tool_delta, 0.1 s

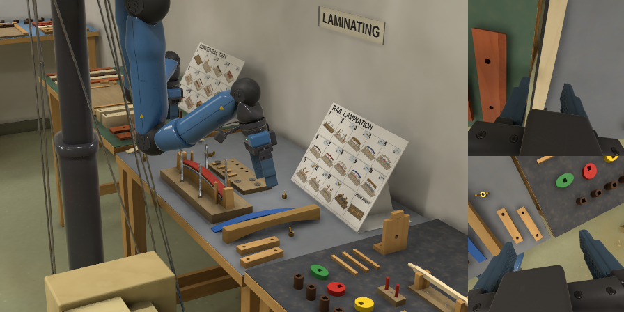R 86 683 1617, 24 96 -12, 22 -17 -96, 94. L -234 823 2527, 0 100 0, 46 0 -89, 47. Base. Camera 935, 0 36 93, 100 -1 0

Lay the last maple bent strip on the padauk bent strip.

R500500500 L494500512 B500500500
